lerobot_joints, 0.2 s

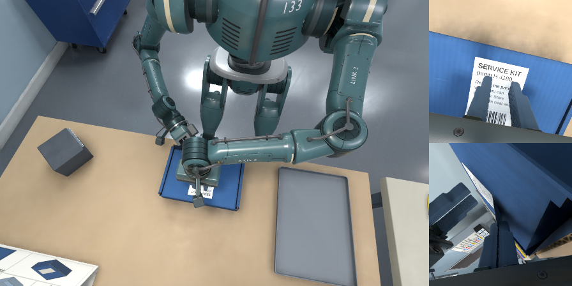R joints -21 33 -15 126 62 -29 69, 368 -104 95, 63 71 -32, -46 -1 -89, 0. L joints 80 -2 -95 75 75 -82 79, 454 -89 106, 10 1 -99, 0 -100 -1, 24. Torso joints 417. Base. Camera 599 -22 757, -41 -7 -91, -18 98 1
{"right_j1.pos": -21.0, "right_j2.pos": 33.4, "right_j3.pos": -15.3, "right_j4.pos": 125.9, "right_j5.pos": 61.5, "right_j6.pos": -29.0, "right_j7.pos": 69.4, "right_grip.pos": 0, "left_j1.pos": 79.5, "left_j2.pos": -2.3, "left_j3.pos": -95.3, "left_j4.pos": 74.9, "left_j5.pos": 75.2, "left_j6.pos": -81.9, "left_j7.pos": 79.2, "left_grip.pos": 22, "t1.pos": 416.8, "forward.pos": 0.0, "left.pos": 0.0, "turn_left.pos": 0.0}

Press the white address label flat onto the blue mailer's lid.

{"right_j1.pos": -21.0, "right_j2.pos": 33.2, "right_j3.pos": -15.3, "right_j4.pos": 125.9, "right_j5.pos": 61.2, "right_j6.pos": -29.3, "right_j7.pos": 69.7, "right_grip.pos": 0, "left_j1.pos": 77.8, "left_j2.pos": -2.4, "left_j3.pos": -96.2, "left_j4.pos": 74.0, "left_j5.pos": 73.8, "left_j6.pos": -80.3, "left_j7.pos": 79.0, "left_grip.pos": 22, "t1.pos": 416.7, "forward.pos": 0.0, "left.pos": 0.0, "turn_left.pos": 0.0}
